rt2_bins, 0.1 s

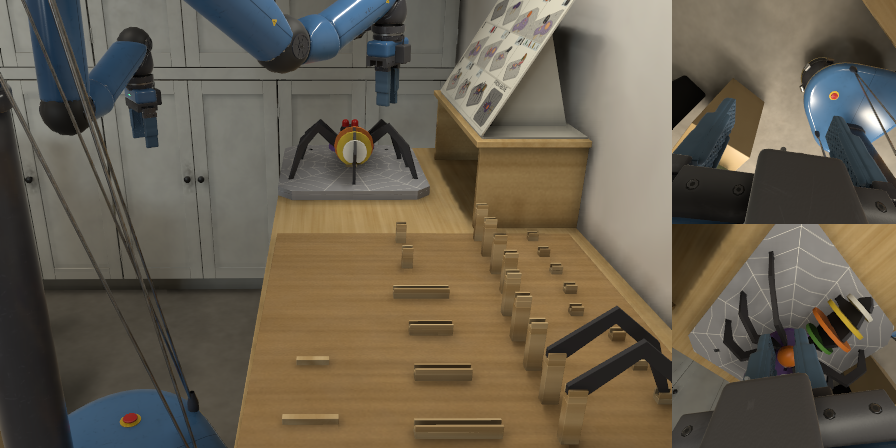R 657 -39 190, 2 1 -100, -92 -40 -3, 22. L 270 420 56, 0 1 -100, 0 -100 -1, 94. Base. Camera -185 -1131 470, 51 77 -38, 84 -55 1

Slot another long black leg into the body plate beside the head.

0 120 110 128 130 116 129 195 128 128 128 128 128 128 0 128 128 128
